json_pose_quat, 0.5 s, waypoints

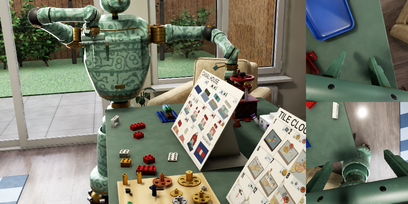R 450 -119 300, 0 0 -100, 0 -100 0, 110. L 389 590 70, -1 0 -100, -84 54 1, 48. Base. Camera 2179 -53 560, -95 12 -27, 13 99 -4
{"right": {"position": [0.450, -0.119, 0.300], "rotation": [0.000, -1.000, 0.000, 0.001], "gripper": 0.110}, "left": {"position": [0.389, 0.590, 0.070], "rotation": [0.003, 0.479, -0.878, -0.002], "gripper": 0.048}, "base": [0.000, 0.000, 0.000]}

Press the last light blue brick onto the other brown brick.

{"left": {"position": [0.360, 0.702, 0.057], "rotation": [0.004, 0.599, -0.801, -0.007]}}
